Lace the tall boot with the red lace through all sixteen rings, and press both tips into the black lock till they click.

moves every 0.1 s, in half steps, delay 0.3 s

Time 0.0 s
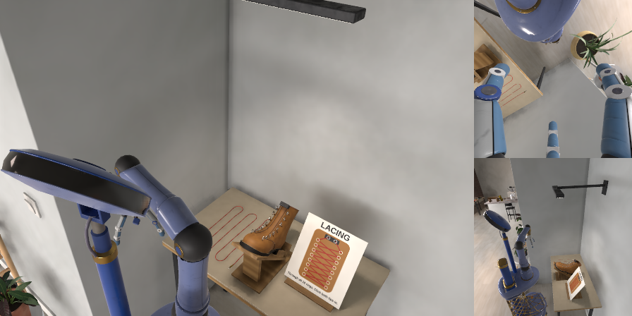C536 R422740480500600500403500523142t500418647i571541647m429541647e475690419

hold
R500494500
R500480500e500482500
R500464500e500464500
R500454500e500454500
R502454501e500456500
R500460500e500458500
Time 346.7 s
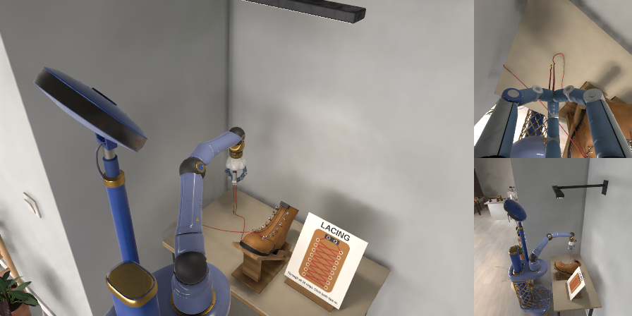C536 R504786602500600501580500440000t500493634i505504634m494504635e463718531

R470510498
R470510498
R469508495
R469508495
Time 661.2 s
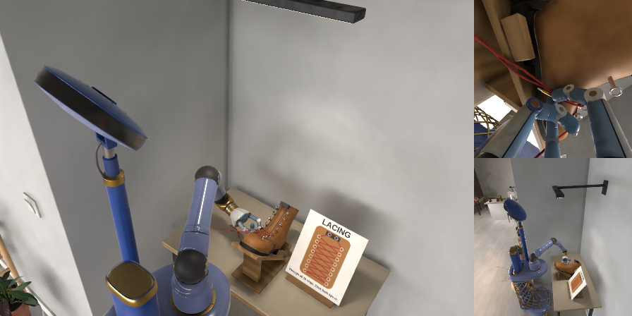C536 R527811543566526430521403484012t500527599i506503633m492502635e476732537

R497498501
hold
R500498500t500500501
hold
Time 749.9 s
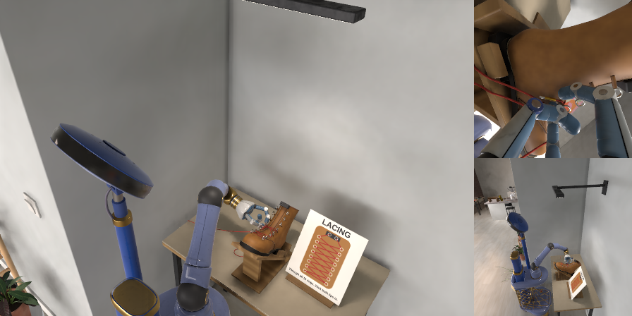C536 R536805550575528440521404483025t500527598i515509632m485508633e480743521

hold
R502500496t500500502
Rt500500502
hold
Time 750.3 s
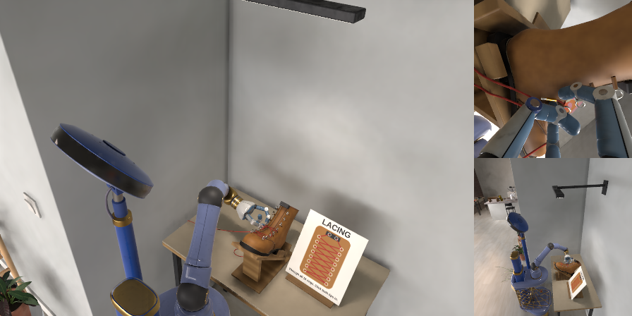C536 R537805550575528440521404483026t500527598i515509632m485508633e480743521

Rt500500498
Rt500499499
Rt500499499
R502500501t500500499
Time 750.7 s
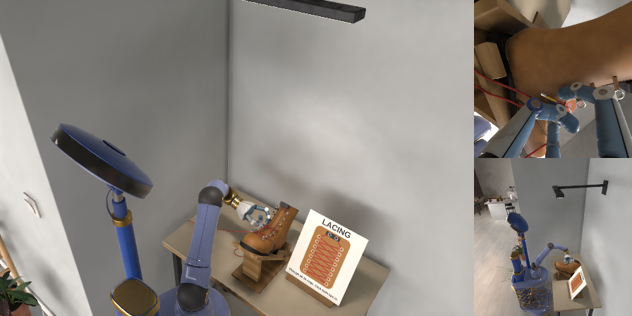C536 R537805550575528440521404483025t500527600i515509632m485508633e480743520

R503500499t500500499
hold
R503500497t500500501
R503502497t500501502
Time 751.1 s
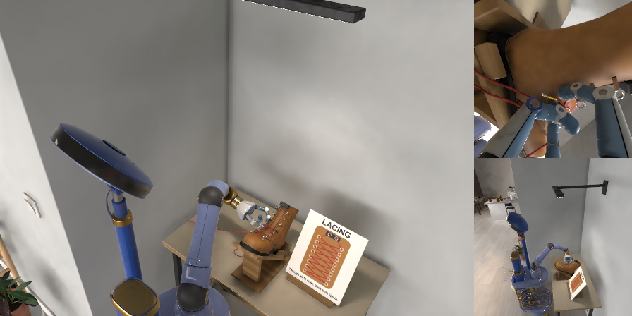C536 R537805550575528440521404483025t500527598i515509632m485508633e480743521

R503502497
R504502495
Rt500499498
R500500500t500499499
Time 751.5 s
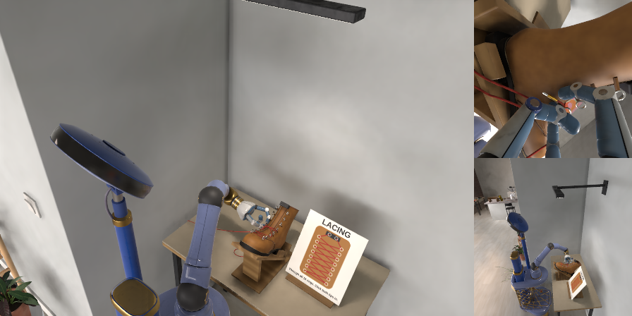C536 R537805550575528440521404483025t500527599i515509632m485509632e480743520

Rt500499499
Rt500500499
hold
Rt500501500
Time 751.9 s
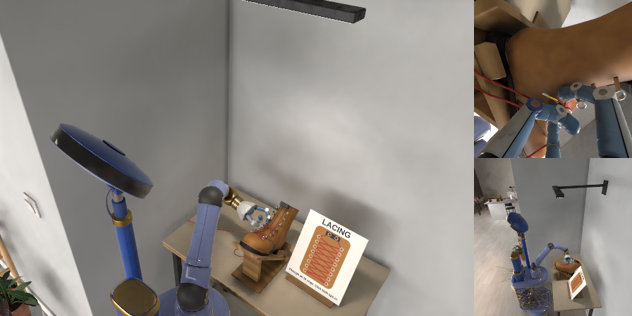C536 R537805550575528440521404483025t500527598i515509632m485509632e480743521

Rt500500501
Rt500500502
R503500499t500500502
R503500497
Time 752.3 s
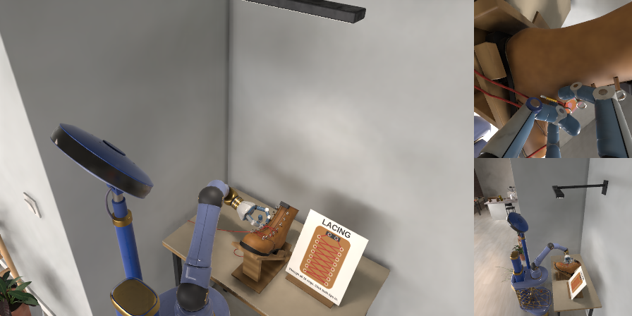C536 R537805550575528440521404483025t500527598i515509632m485509632e480743520

Rt500500498
Rt500499499
Rt500499498
hold
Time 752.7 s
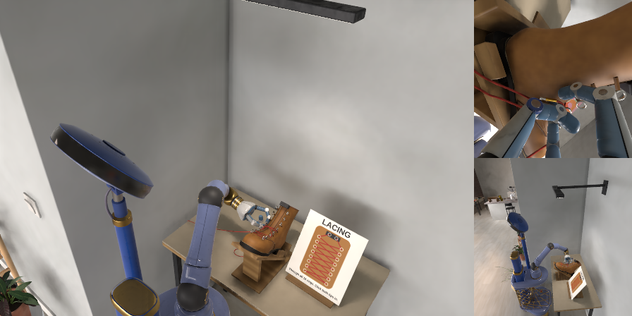C536 R537805549575528440521404483025t500527599i515509632m485508632e480743520

hold
R505500498t500501500
Rt500501501
R505502498t500501502
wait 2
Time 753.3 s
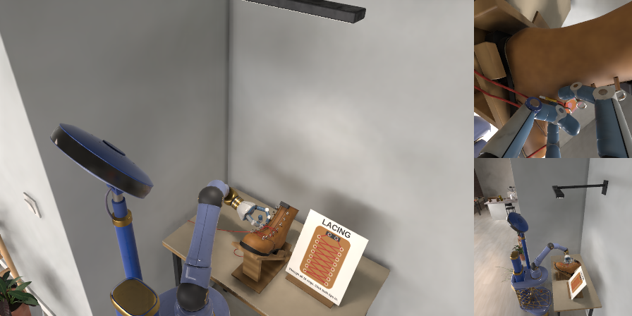C536 R537805549575528440521404483025t500527598i515509632m485508631e480743520

Rt500499499i498499501m502499501
Ri497498501m504498501
hold
Rt500500499m502499501
